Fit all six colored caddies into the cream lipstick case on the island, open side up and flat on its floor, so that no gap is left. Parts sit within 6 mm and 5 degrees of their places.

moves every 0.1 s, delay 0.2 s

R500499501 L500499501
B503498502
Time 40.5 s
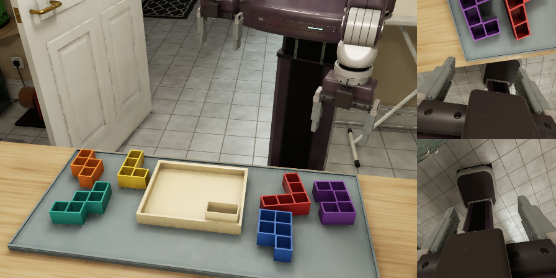C534 R504606521500600500412500548094e517489555 L567620430500600500412500547094e586516479

B510494508
B520488516
B530482523
B539477530
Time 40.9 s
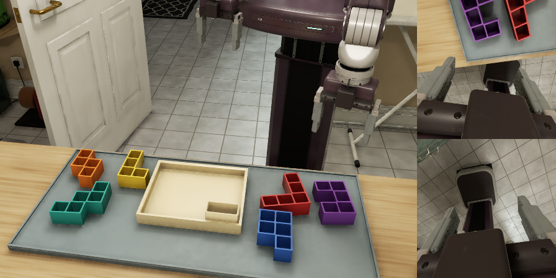C534 R503605518499600500412500547094e515489554 L568619429499600500411500546094e586517478

B546473536
B551469540
B555467542
B556467543
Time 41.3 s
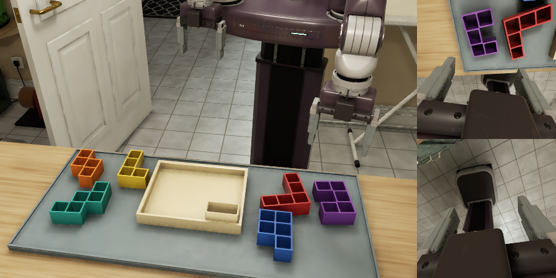C534 R492605503500600500408500539094e501489539 L564620419500600500408500538094e578516469

B556468543
B553469542
B549471538
B542475533
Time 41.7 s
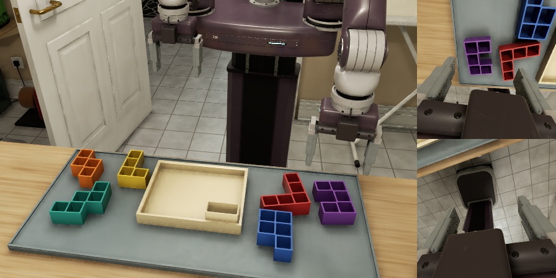C534 R476606474500600500403500525094e483489514 L559620401500600500403500524094e568517455

B535480527
B526485520
B516490513
hold
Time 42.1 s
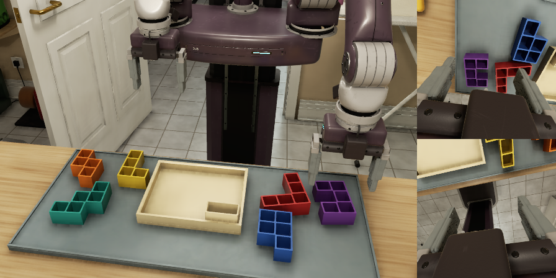C534 R469606456500600500401500517094e471489494 L559620391500600500401500516094e562516444

hold
hold
hold
hold
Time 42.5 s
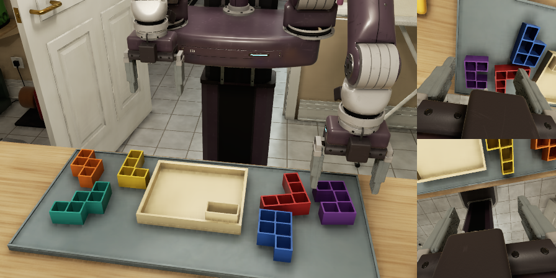C534 R468605452500600500401500515094e469489489 L559620389500600500401500514094e560516441

hold
hold
hold
R497501501500500500484 L501500504500503500460
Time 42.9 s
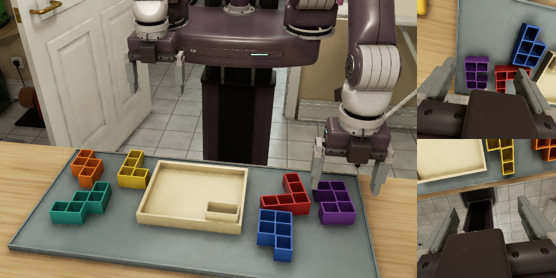C534 R469606451500600500401500515094e469489489 L559620388500600500401500514094e560517441

R481510496 L502508512500515500460
R464520490 L503516520500529500462
R452527489 L503518522500538500500
R446531491 L502516522500541500500
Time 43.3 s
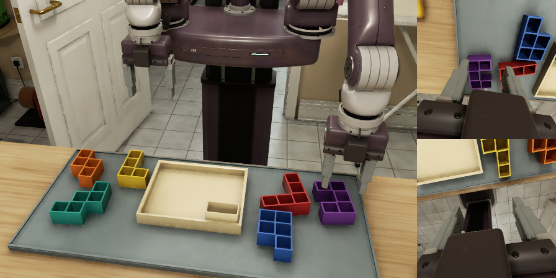C534 R463609450500600500401500515078e467490486 L560622392500600500404500529054e561516441

R443532493499500501500 L502514521500542500500
R444532495 L503514521500542500500
R449536496 L504517519500542500500
R458540497 L503520517500541500500
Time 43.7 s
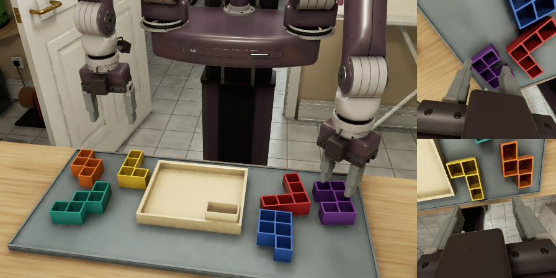C534 R440622446501600501401501515078e453500474 L561630401500600500439500580045e561517442

R474538498 L502523512500535500500
R489532499 L502522508500527500500
R498518501 L502513504500515500500
L502504503
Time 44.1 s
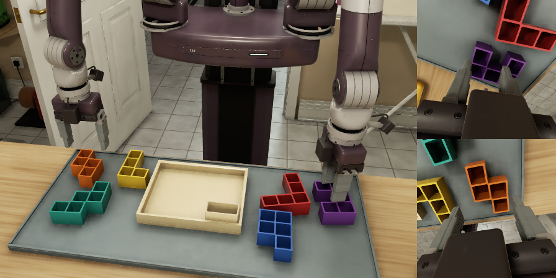C534 R425639444501600501401501515078e438514465 L562639406500600500491500600045e562520441

R501499502
L500499501499500500500
hold
R500500500 L500499500
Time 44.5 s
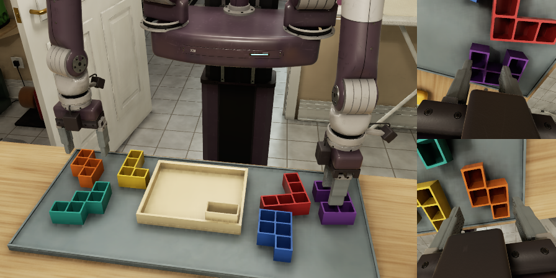C534 R425642445500600500401500515078e437518463 L562642407500600500500500600045e562523440

hold
hold
hold
R501498502 L501498502
hold
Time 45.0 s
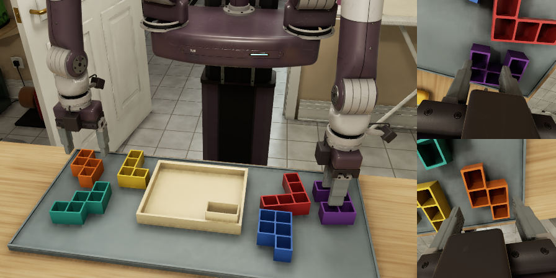C534 R425642444500600500401500515078e437518463 L562642407500600500500500600045e562523440

hold
hold
L498505494
L497511488
L498513492
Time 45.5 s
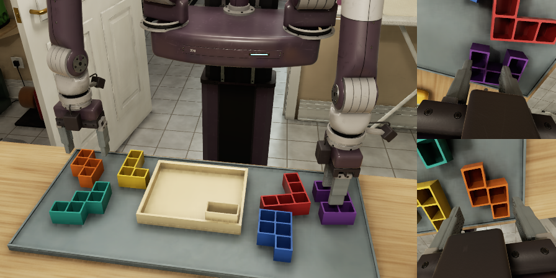C534 R425642445500600500401500515078e437518463 L562642407500600500500500600045e562522440

L499512498
L500512501
L500511502
L500507501
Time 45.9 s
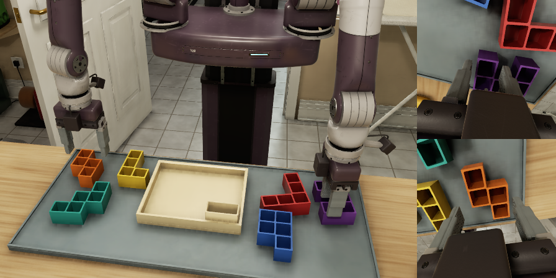C534 R425642444500600500401500515078e437518463 L561647404500600500500500600045e562528437

L500504500
hold
L501500501
L501499502500499500460
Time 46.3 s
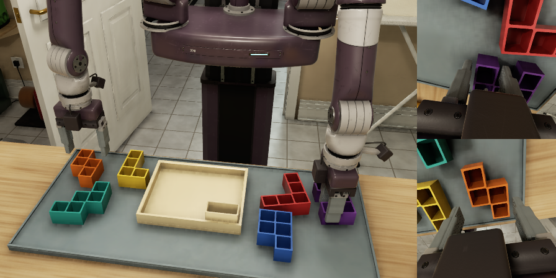C534 R425642445500600500401500515078e437518463 L561650404500600500500500600045e561531435

L501499502500499500460
L500499501500500500464
hold
L500498500
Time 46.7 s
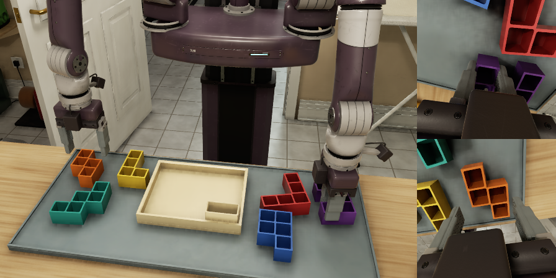C534 R425642445500600500401500515078e437518463 L561651404500600500499500600032e562531435

L500492501
L501484501
L501475501
L500470501
L500472501
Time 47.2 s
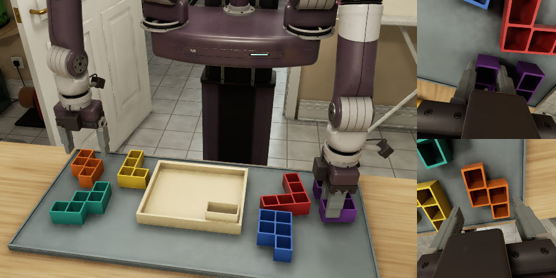C534 R425642444500600500401500515078e437518463 L561649404500600500499500600032e562528436

L500478501
L500487500
L501495501
hold
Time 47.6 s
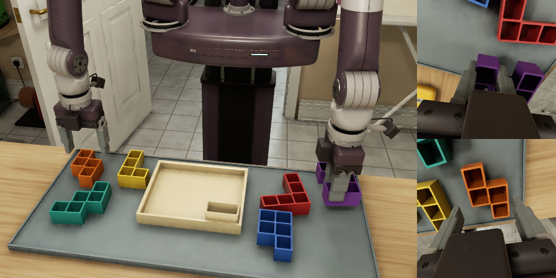C534 R425642445500600500401500515078e437518463 L561636404500600499499501600032e562520441

hold
L482499507500493500500
L464499514500486499500
L454499517500480499500
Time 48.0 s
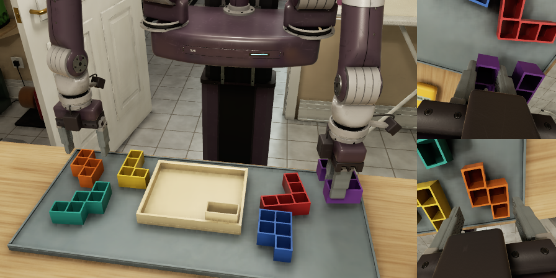C534 R425642444500600500401500515078e437518463 L561635404500600500499500600032e562519441

L451499518500475501500
L451499518500471501500
L452500518500469501500
L452500518500468501500
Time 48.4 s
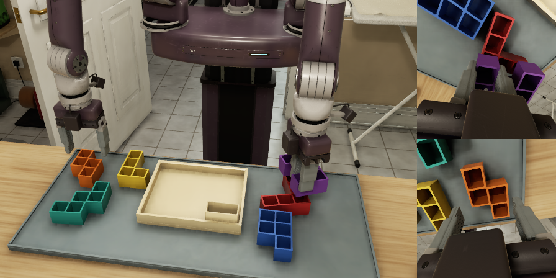C534 R425642445500600500401500515078e437518463 L543635410501600499471501596032e550518444

L452500517500467501500
L452500517500467501500
L452500518500468501500
L451499518500469501500
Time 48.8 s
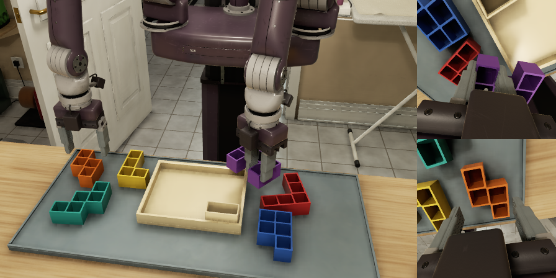C534 R425642445500600500401500515078e437518463 L522636417501600499430501571032e536518449

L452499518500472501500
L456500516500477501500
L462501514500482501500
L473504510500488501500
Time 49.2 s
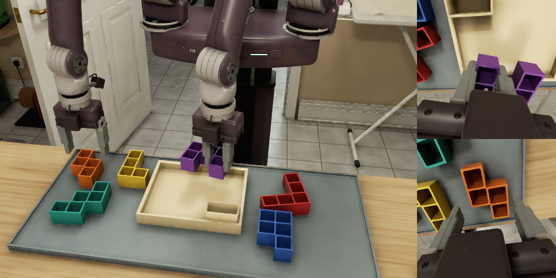C534 R425642445500600500401500515078e437518463 L501636424501600500405502533032e523520454

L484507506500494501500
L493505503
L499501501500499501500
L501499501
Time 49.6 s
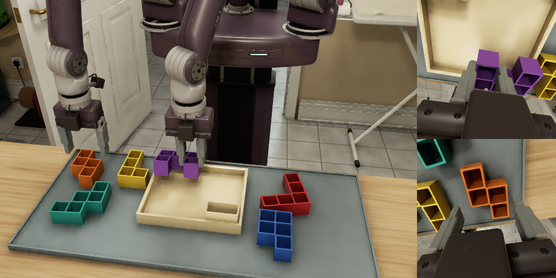C534 R425642445500600500401500515078e437518463 L488638428501600500401501514029e516524457

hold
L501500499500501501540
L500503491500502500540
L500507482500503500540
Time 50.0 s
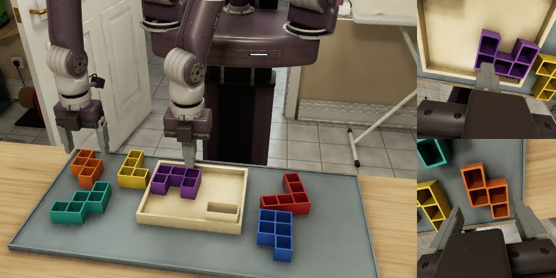C534 R425642445500600500401500515078e437518463 L487638429501600500401501513000e515524457

R501499500 L500509482500504500510
L500508486
L500504493499502500500
hold
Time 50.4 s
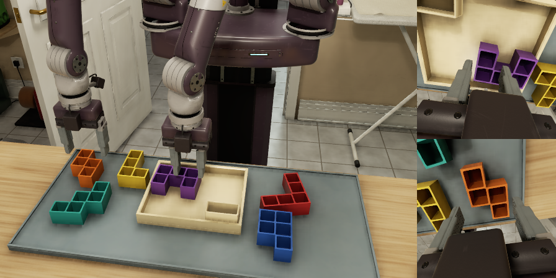C534 R425642444500600500401500515078e437518463 L487641423501600500402501518044e515528453

L501499501
hold
hold
hold
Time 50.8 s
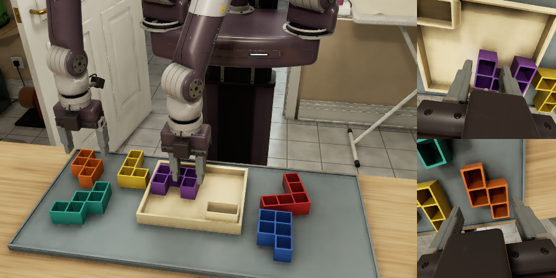C534 R425642445500600500401500515078e437518463 L487642421501600500402501519044e515530452

L501504502500500501500
L501509503
L501511503500499501500
L501511502
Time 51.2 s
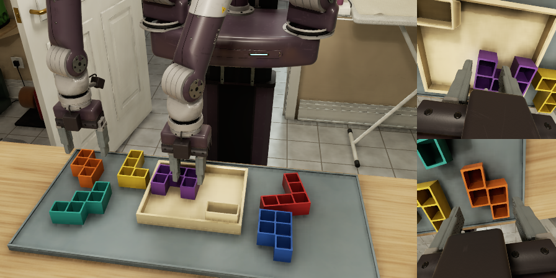C534 R425642444500600500401500515078e437518463 L487643421500600500402500519044e515530452

L501508501
L501504501
L501501501
hold
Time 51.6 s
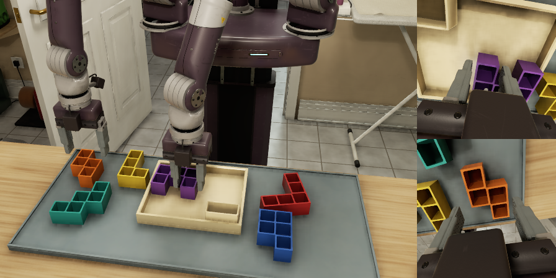C534 R425642444500600500401500515078e437518463 L487648421500600500402500518044e514534451

L501499501500500500460
L501499501500500500460
L501499501500500500465
hold
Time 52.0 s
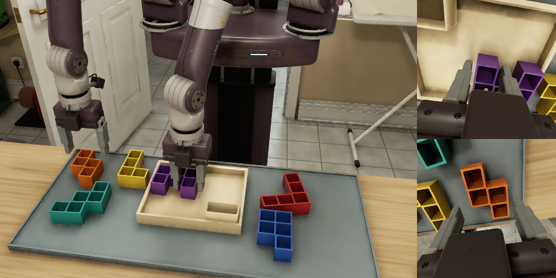C534 R425642445500600500401500515078e437518463 L487648421500600500402500518035e514534451

L501498500
L501493500
L501486501
L501478502
L501474501
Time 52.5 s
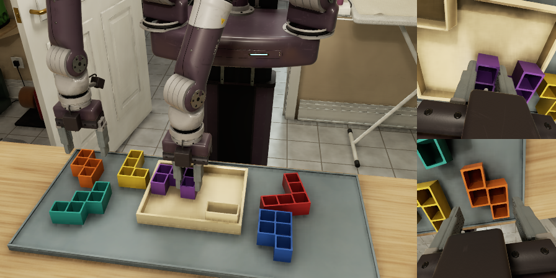C534 R425642444500600500401500515078e437518463 L487647421500600500402500518032e514533451

L501475501
L501480501
L501488500
hold
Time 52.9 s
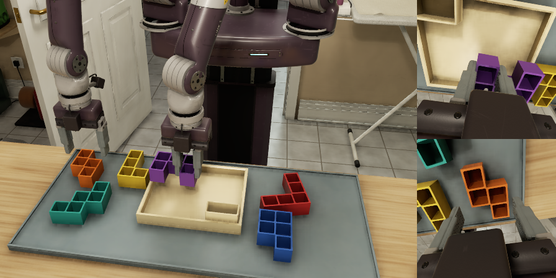C534 R425642445500600500401500515078e437518463 L487638421500600500402500518032e516526454

hold
hold
L502500512500498500500
L503502523500496500500
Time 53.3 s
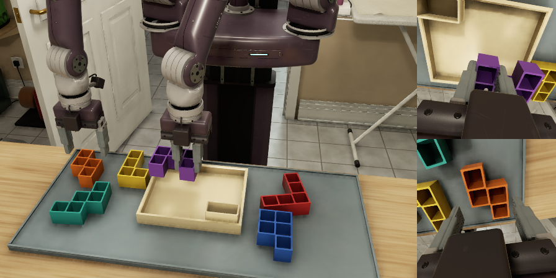C534 R425642444500600500401500515078e437518463 L487635421500600500402500518032e517524454

L503504521500496501500
L502507514500497501500
hold
L501501502500500500500
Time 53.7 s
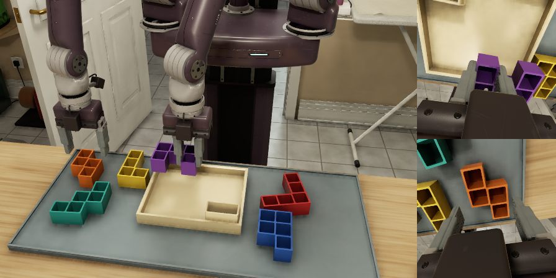C534 R425642445500600500401500515078e437518463 L487636428500600500401500514032e516523457

hold
hold
L502507501
L502515502500500499500
